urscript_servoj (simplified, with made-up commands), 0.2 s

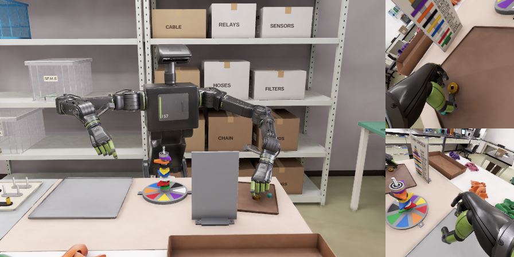R joints 94 84 -90 110 101 -53 21, 453 -320 202, -6 37 -93, 98 17 0, 40, tips 15 9 115, 15 85 116, 6 44 74, -10 40 66, -21 39 60. L joints 73 45 -87 66 102 -44 -31, 609 251 22, 0 -1 -100, -72 69 -1, 24, tips 16 -20 106, 17 -74 108, 6 -44 74, -10 -40 66, -22 -39 60. Torso joints 392. Base. Camera 1701 -311 642, -93 24 -26, 25 97 0
right: servoj([1.6486, 1.4718, -1.5625, 1.9216, 1.7632, -0.9198, 0.3588])
right: rq_move(149)
right: set_thumb([0.015, 0.009, 0.115])
right: set_index([0.015, 0.085, 0.116])
right: set_middle([0.006, 0.044, 0.074])
right: set_ring([-0.010, 0.040, 0.066])
right: set_little([-0.021, 0.039, 0.060])
left: servoj([1.2802, 0.7783, -1.5115, 1.1587, 1.7783, -0.7642, -0.5497])
left: rq_move(191)
left: set_thumb([0.016, -0.020, 0.106])
left: set_index([0.017, -0.074, 0.108])
left: set_middle([0.006, -0.044, 0.074])
left: set_ring([-0.010, -0.040, 0.066])
left: set_little([-0.022, -0.039, 0.060])
set_torso([0.392])
set_base([0.000, 0.000, 0.0000])

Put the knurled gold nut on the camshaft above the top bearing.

right: set_index([0.014, 0.084, 0.117])
right: set_ring([-0.010, 0.040, 0.065])
left: servoj([1.2790, 0.7785, -1.5118, 1.1584, 1.7759, -0.7623, -0.5492])
left: set_thumb([0.017, -0.019, 0.106])
left: set_little([-0.021, -0.039, 0.060])
set_base([0.000, 0.000, 0.0001])
